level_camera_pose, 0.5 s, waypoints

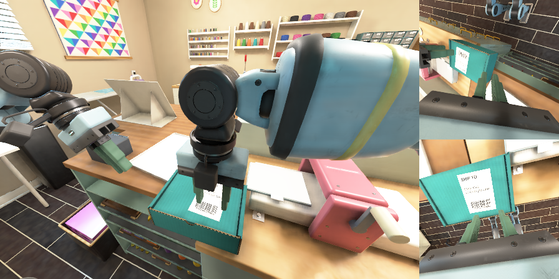R 5 248 186, 0 100 0, 95 0 -31, 42. L -196 210 243, 50 86 -9, -82 50 26, 12. Base. Head 18 30. Camera 1237, 0 50 87, 100 0 0
R501562296500600500595500469042 L451552311550586491418550526012 B500500500 E500500

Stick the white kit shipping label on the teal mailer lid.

R503560295499600500595501469060 L451552311550586490418551526052
